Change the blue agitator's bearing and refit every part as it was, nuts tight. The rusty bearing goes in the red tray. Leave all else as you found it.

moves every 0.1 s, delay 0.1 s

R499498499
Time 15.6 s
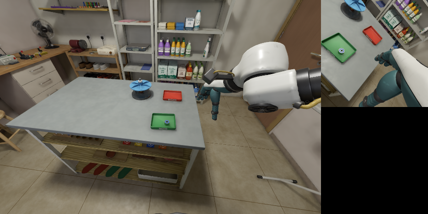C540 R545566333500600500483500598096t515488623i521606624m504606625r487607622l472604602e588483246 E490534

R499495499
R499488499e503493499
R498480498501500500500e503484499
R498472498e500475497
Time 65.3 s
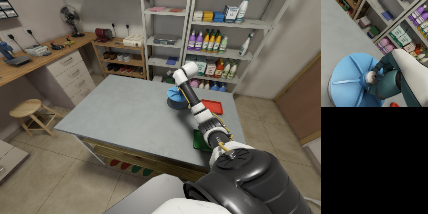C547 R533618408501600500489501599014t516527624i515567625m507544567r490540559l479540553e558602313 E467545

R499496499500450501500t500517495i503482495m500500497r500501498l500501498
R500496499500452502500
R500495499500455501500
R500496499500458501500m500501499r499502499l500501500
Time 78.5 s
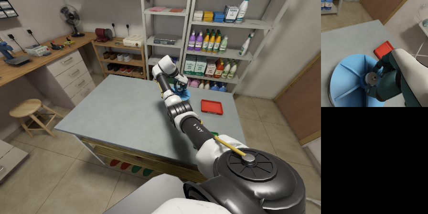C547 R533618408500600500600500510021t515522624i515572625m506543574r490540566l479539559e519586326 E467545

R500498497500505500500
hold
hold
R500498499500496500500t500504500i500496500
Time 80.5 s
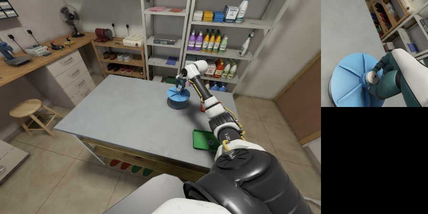C547 R533618407501600500440501580012t516528624i515567625m507544565r490541558l479540553e566594315 E467545

R500496499499456501500
R499496498500461501500t499514496l500501499
R499495497500474501500r500501499
R499495497500489500500
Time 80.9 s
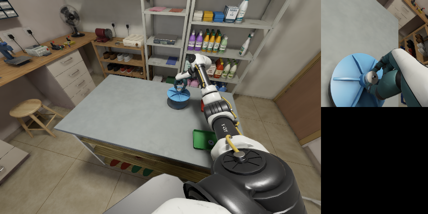C547 R533618408500600500405500532013t516528624i516567625m506545563r490541557l478541552e557585325 E467545

hold
R500497497
hold
hold
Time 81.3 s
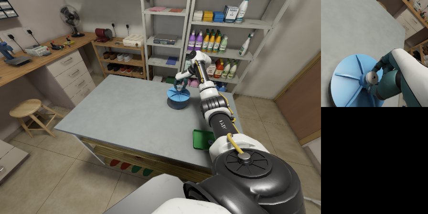C547 R533617408500600500402500522013t514527624i516567625m506545563r490542556l478542551e555582327 E467545

Rt502515496r500501500
R499499498
hold
hold
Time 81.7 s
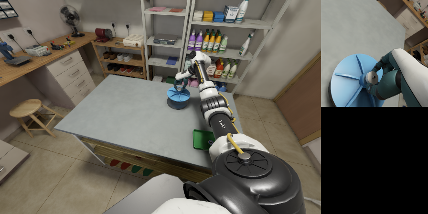C547 R533617408500600500403500522013t515527624i516567625m506545563r490543556l478542551e554582327 E467545

hold
R500488498
R498477497
R490465495501502500500
R479463492500506500500
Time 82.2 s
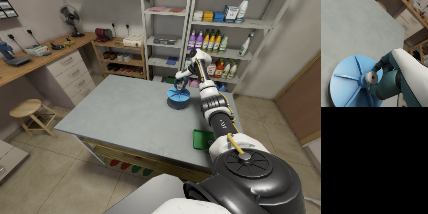C547 R532614408500600500403500522013t515527624i516567625m506545563r490543556l478542551e554581327 E467545

R464474489500511500500
R452492486500516500500
R449513485500519500500
R453525487500520501500
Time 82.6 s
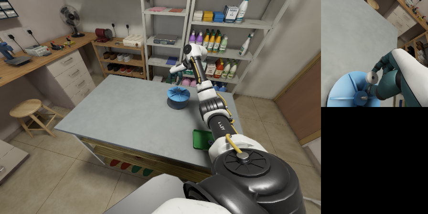C547 R520604404501600500407501536013t515527624i516566625m506545563r490543556l478542551e553586326 E467545

R461536489500520501500
R466543490500520500500
R469547490500520500500t502516496i501485496
R471546491501519500500
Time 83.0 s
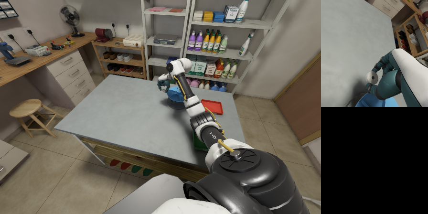C547 R503618400500600500420500560013t515527624i516566625m506545563r490543556l478542551e545601318 E467545

R474545491501516500500
R479543493500513499500
R488537496500508499500
R495531497
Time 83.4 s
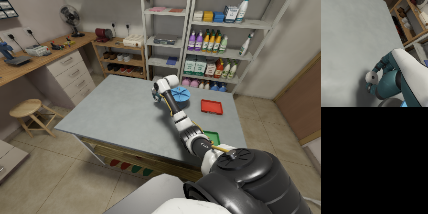C547 R493637397500600500436500577013t516528624i515567625m507545563r490543556l478542551e534612308 E467545

R500521498t501515496i503484495
R501513499
R499504499
R499501498
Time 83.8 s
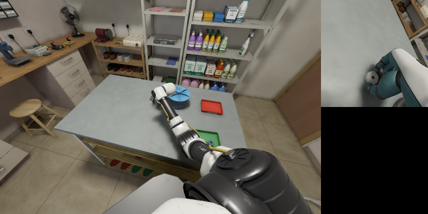C547 R492647397500600500438500579013t516527624i515567625m507545563r490543556l478542551e532614305 E467545

hold
hold
R499500498500499500500t500508498i501492498
R499500498500498500500t500501500i500500501
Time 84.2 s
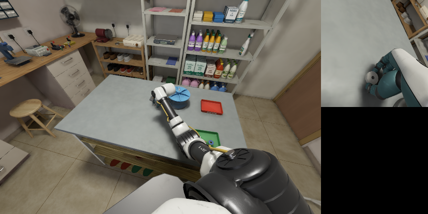C547 R492647397500600500438500579013t516527624i515566625m507545563r490543556l478542551e532614305 E467545

R500499498500499500500t500498500i500502500
R500499498500501500500t500496500i500504500
R500497499t500489500i500511500m500499503r500499502l500499501
R499494499t499488500i500513500m500500506r500498504l501497503
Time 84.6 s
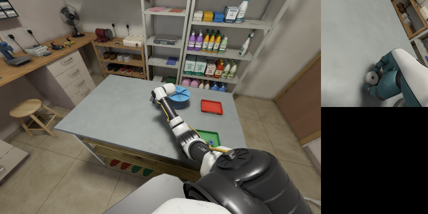C547 R492647397500600500438500579018t516524624i515569625m507545563r490543556l478542551e532614305 E467545

R500485499t499490500i500512500m500500506r500499503l501498505
R502476499500500501500t499497500i500503500m500500506r500499506l500499503
R511465502498500502500t500501500i500498500m500499505l500500502
R521459505497500504500m500499504r500499505l500500502
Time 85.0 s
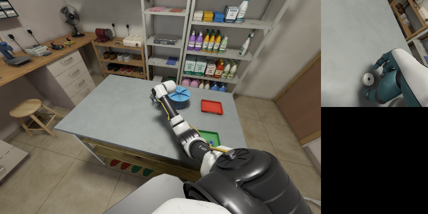C547 R492641397499600500438500579034t515513624i515581625m507544571r490541562l478539555e533614306 E467545

R529455508496500505500r500500502
R534456509495500506500r500500502
R537457510494500507500m500500501l500500502
R539461510494500507500
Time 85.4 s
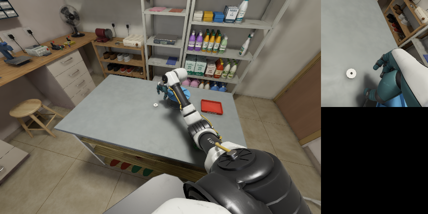C547 R504624401492600494438500579031t515515624i515579625m506543574r490540565l478539557e544606313 E467545

R543467512495500507500
R547475513495500507500l501500501
R549484513495500506500
R547491513496500506500
